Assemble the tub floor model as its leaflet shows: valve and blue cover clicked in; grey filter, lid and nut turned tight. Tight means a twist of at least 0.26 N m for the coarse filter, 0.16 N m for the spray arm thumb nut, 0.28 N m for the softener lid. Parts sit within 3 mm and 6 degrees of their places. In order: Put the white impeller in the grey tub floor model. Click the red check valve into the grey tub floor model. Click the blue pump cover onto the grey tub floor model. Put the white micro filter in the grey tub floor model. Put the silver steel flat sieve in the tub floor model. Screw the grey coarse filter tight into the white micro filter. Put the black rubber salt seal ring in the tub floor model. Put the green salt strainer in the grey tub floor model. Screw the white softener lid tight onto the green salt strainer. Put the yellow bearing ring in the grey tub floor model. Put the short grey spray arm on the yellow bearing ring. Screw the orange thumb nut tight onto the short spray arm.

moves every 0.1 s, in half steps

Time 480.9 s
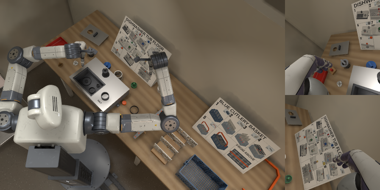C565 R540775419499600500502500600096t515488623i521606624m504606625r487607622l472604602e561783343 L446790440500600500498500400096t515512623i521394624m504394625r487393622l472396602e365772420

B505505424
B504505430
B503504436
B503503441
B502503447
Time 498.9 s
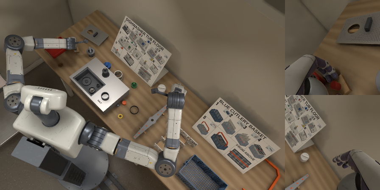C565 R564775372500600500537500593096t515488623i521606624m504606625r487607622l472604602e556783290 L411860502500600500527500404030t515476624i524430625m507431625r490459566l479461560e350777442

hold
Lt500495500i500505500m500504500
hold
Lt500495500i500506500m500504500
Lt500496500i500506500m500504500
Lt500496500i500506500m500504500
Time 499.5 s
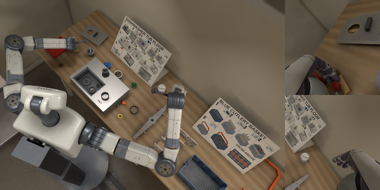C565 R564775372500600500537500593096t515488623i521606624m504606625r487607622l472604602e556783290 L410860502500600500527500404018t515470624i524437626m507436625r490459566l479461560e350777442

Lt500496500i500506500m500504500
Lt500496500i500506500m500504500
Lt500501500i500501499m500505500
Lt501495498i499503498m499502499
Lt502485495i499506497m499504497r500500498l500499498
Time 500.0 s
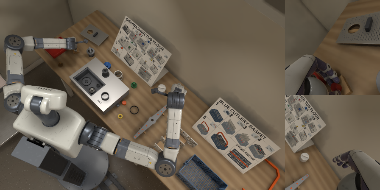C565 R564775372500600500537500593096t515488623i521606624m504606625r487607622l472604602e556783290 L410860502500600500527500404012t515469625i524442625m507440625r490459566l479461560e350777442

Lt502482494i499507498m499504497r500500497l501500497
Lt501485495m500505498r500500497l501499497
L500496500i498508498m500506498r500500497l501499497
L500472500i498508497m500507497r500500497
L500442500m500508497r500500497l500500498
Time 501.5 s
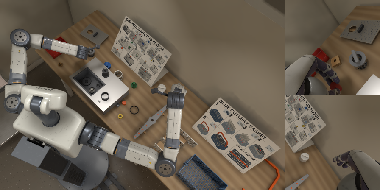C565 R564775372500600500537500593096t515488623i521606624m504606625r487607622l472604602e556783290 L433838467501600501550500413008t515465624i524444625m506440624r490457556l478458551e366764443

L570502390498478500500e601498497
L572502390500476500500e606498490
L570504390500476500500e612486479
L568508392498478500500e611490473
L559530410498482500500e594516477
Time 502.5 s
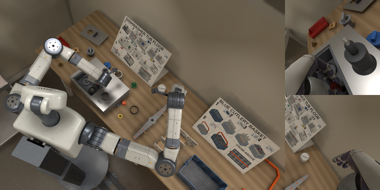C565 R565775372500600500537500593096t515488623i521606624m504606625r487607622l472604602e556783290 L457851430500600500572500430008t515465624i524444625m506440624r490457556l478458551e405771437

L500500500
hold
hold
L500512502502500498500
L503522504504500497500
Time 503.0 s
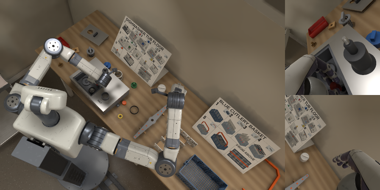C565 R565775372500600500537500593096t515488623i521606624m504606625r487607622l472604602e556783290 L457852430500600500572500430008t515465624i524444625m506440624r490457556l478458551e405771437

L502528502
L500528500502500500500
L500524500
L500524500
L500526500
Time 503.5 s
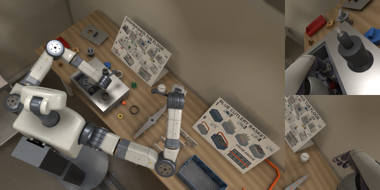C565 R564775372500600500537500593096t515488623i521606624m504606625r487607622l472604602e556783290 L457857430501600502572501430008t515465624i524444625m506440624r490457556l478458551e406775437

L500528500
L500526500
L500518500
L498512500
L500506500
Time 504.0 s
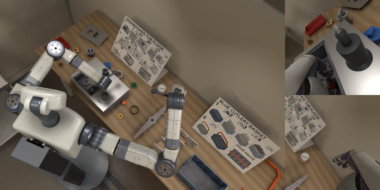C565 R564775372500600500537500593096t515488623i521606624m504606625r487607622l472604602e556783290 L457858430501600502572501430008t515465624i524444625m506440624r490457556l478458551e406776437

L500500500
L500496500
L498496500
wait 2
Lt501490497i499505498m500504498
Lt499500500i500501500m500501500
L500498500t500502500i500498500m500498500
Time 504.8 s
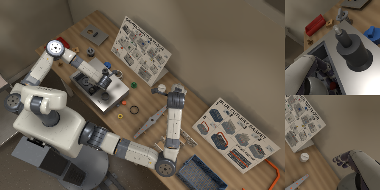C565 R565775372500600500537500593096t515488623i521606624m504606625r487607622l472604602e556783290 L457858430501600502572501430010t515466624i524443625m506439625r490457556l478458551e406775437

Lt500503500i500496500m500496500
hold
Lm500499500
Lt500501500i500497500m500501500r500501502l500501501
Li500497500r500502506l501502505
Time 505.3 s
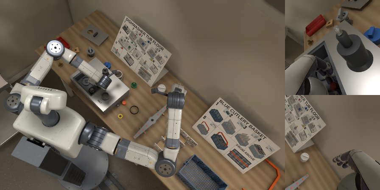C565 R564775372500600500537500593096t515488623i521606624m504606625r487607622l472604602e556783290 L457858430501600502572501430016t515469624i524439625m506436624r490457556l478458551e406775437

L500484500t500501500r500501504l500501503
L500458500t500501500i499498500m500499500r500503504l501501505e492466499
L497434509500512500500m500499500r500502504l500501504
L491426524502532498500m500499501
L484444541502556498500l500500502
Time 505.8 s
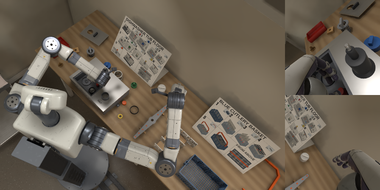C565 R565775372500600500537500593096t515488623i521606624m504606625r487607622l472604602e556783290 L457847432502600502565501424019t514470624i523436625m506436625r490461564l478461558e402767437

L480470556499576496500r500500502
L479492562499588496500e392470521
L479500564501590494500r500499501e383480516
L485500561501592494500e380490510
L493500560499592496500e384502506
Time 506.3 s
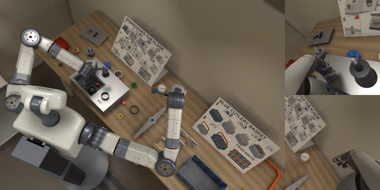C565 R564775372500600500537500593096t515488623i521606624m504606625r487607622l472604602e556783290 L452843447506600499497499400019t514470624i523436625m506435625r490460566l478460559e375760441

L503500558499592496500e399510501
L513502559497592494500e418506496
L520502552497584494500e453502495
L523500541497568496500e487492496
L525500533497558496500e508492499
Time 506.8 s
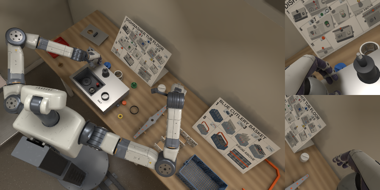C565 R564775372500600500537500593096t515488623i521606624m504606625r487607622l472604602e556783290 L455843460505600492431498428019t514470624i523436625m506435625r490460566l478460559e360760441

L527500530497552496500e510504502
L529500530499552496500e504542512
L531500528500552498500e499580518
L529502528500552498500e501600518
L531508530498556498500e523612515
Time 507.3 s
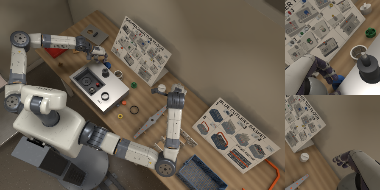C565 R564775372500600500537500593096t515488623i521606624m504606625r487607622l472604602e556783290 L462843466503599489406499466019t514470624i523436625m506435625r490460566l478460559e362772444

L537520533498564498500e556612510
L539536528498562498500
L527550518498544498500
L514546510500524498500
L503528504
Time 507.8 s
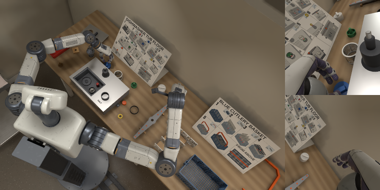C565 R565775372500600500537500593096t515488623i521606624m504606625r487607622l472604602e556782290 L469852472499599485400500507019t514470624i523436625m506435625r490460566l478460559e375793444

L498508500
hold
hold
L505518503t501503501i500498501m500498500
L505534503500502500500
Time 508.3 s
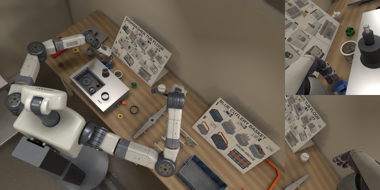C565 R565775372500600500537500593096t515488623i521606624m504606625r487607622l472604602e556783290 L469853472499599486400500507021t515471624i523435625m506435625r490460566l478460559e376794444

L504542501i500498500
L502534502t500501500
L500522500
hold
hold
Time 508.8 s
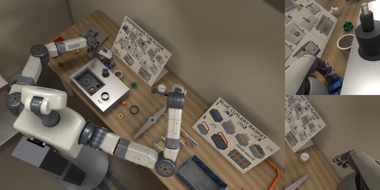C565 R564775372500600500537500593096t515488623i521606624m504606625r487607622l472604602e556783290 L470861472499599486400500508025t515473625i523433625m506433625r490460566l478460559e378799443

hold
Lt500494500i500505500m500505500
hold
Lt500494500i500505500m500505500
Lt500495500i500505500m500505500
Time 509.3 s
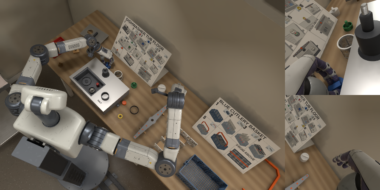C565 R564775372500600500537500593096t515488623i521606624m504606625r487607622l472604602e556783290 L470861472499599486400500508013t515467625i523439625m506439626r490460566l478460559e378799443

Lt500495500i500505500m500505500
Lt500494500i500505500m500506500
Lt500495498i500502499m500502498
Lt501487495i499505498m500505497r500500498l500500499
Lt502479491i498509496m500509495r500500497l501500497
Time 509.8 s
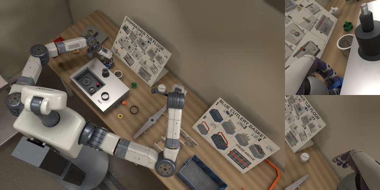C565 R564775372500600500537500593096t515488623i521606624m504606625r487607622l472604602e556783290 L470861472499599486400500508007t515464624i524441625m506441625r490460564l478460558e378799443

Lt502478491i498510496m500510495
Li498511496m499511495r500500497l501499498
Lr500500497l500500498
L500484500l500500498
L500456500r500500497l500500498e499468506
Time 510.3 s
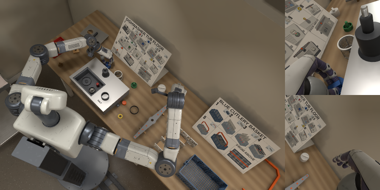C565 R564775372500600500537500593096t515488623i521606624m504606625r487607622l472604602e556783290 L470859472499599486400500508006t516463624i523441625m506442625r491460560l479460555e377798443

L500420502
L500394500t502480492r499499497l500499498
L488386490500494500500
Re500500500 L470386476500484500500e440428503
L443412458500472502500r500499499l500499498
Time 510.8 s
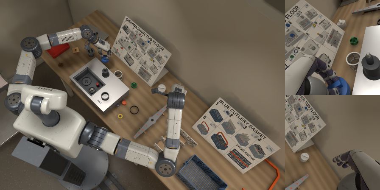C565 R565775372500600500537500593096t515488623i521606624m504606625r487607622l472604602e556783290 L466833470500599487400500501006t516463624i523441625m506442625r490459557l478459552e370784445

L418444438500460500500
L408476417498452498500
L416492404498446498500r500498499e383444465
L439498392498446500500
L466498386498450500500e452472479
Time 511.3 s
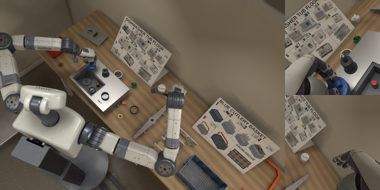C565 R564774372500600500537500593096t515488623i521606624m504606625r487607622l472604602e556783290 L447828447506599488409501459006t516463624i523441625m506442625r490457556l478458550e342769438

L486506381496450501500e487502496
L498522385498452500500e524510510
L504542394498456500500
L506570420500468500500
L507586452500480500500
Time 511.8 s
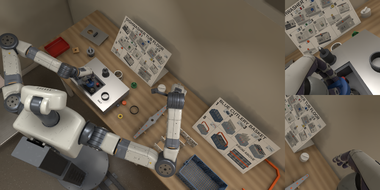C565 R565775372500600500537500593096t515488623i521606624m504606625r487607622l472604602e556783290 L447838423510599491428501430006t516463624i523441625m506442625r490457556l478458550e347773441

L503582481498492500500
L499562494e517538503
L498532500
hold
hold
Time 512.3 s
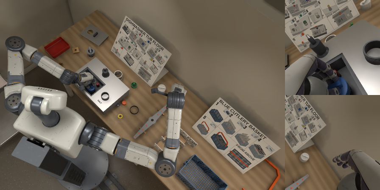C565 R564775372500600500537500593096t515488623i521606624m504606625r487607622l472604602e556782290 L447849421510599490430500429006t516463624i523441625m506442625r490457556l478458550e351781442

hold
hold
hold
L500512500505502495500
L500522498507506491500
L499528496505506493500t501480492
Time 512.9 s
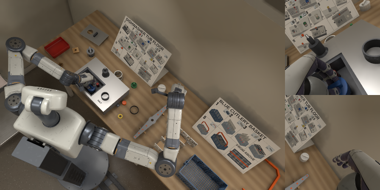C565 R565775372500600500537500593096t515488623i521606624m504606625r487607622l472604602e556782290 L448851421513599492428504430006t516463624i523441625m506442625r490457556l478458550e350784442

L500526498
L500524500
L500520500
L500516500
L500522500
